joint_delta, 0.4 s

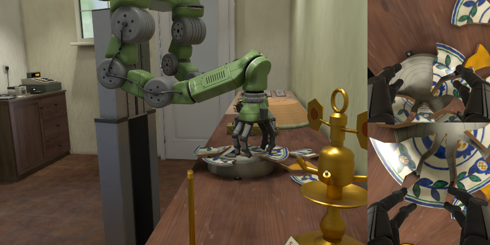R joints -9 -26 82 54 55 -142 10, 464 -136 100, 1 -1 -100, 58 81 0, 79, tips 18 -50 147, 18 45 146, -18 39 146, -18 -34 146. L joints -24 -35 86 62 57 -146 -109, 409 57 108, 1 1 -100, 98 -19 1, 110, tips 18 63 147, 18 -63 147, -18 -63 147, -18 63 146. Torso joints 748. Base. Camera 750 -1138 392, -46 87 -19, 89 46 -3

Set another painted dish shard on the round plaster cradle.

R493502497499498506503485t499515500i502482498m502484497r502511498 L584564507411473538644501t500501500i500500500m500500500r500500500 B500500500
